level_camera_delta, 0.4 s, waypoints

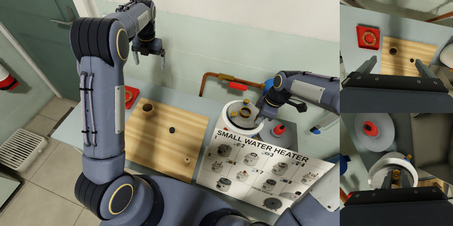R 381 609 384, 0 100 0, -47 0 -88, 23. L -90 500 607, 0 100 0, 96 0 -27, 110. Base. Head 20 56. Camera 812, 0 83 56, 100 0 0

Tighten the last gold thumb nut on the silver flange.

R500500499500573500513 L500500500500500500500 B500500500 E499500
